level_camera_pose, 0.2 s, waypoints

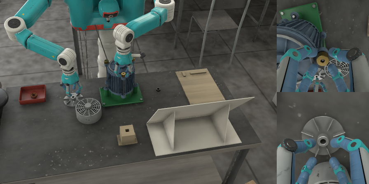R -304 1053 1112, 0 100 0, 98 0 -18, 38, tips 0 -25 123, 26 0 123, 0 26 123, -25 0 123. L -39 897 1080, -1 100 0, 71 0 -70, 30, tips 0 22 123, 22 0 123, 0 -22 123, -21 0 123. Base. Camera 1118, 2 69 73, 100 -4 0
R424763528500600500598500482038t500500500i500500500m500500500r500500500 L490724520499600500571500430030t500500500i500500500m500500500r500500500 B500500500

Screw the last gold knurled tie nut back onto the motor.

Rm500501500 L490725520500600500592500461023t500496500i495500500m500505500r503500500
